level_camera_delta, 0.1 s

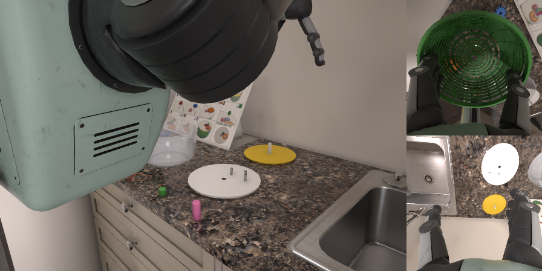R 196 38 689, 0 100 0, -77 0 63, 126, tips 0 -75 145, 23 74 147, 0 74 147, -23 74 147. L -268 196 1088, 1 100 1, 100 -1 -8, 126, tips 0 73 146, 23 -72 147, 0 -74 147, -23 -71 147. Base. Camera 386, -1 31 95, 100 2 0

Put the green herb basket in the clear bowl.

R500500500500500500500 L533480462499515501500t500509495i500494497m500500500r500493497 B500500500
